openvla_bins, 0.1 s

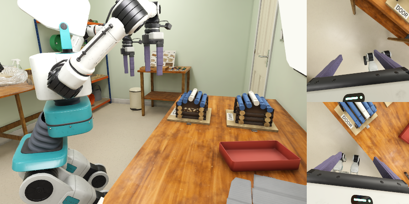R 0 -145 908, 2 96 29, 39 26 -88, 128. L -159 -192 1295, 2 96 29, 39 26 -88, 128. Base. Camera 404, -2 -96 -29

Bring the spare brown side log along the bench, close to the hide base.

128 128 128 128 128 128 255 128 128 128 128 128 128 255 128 128 127
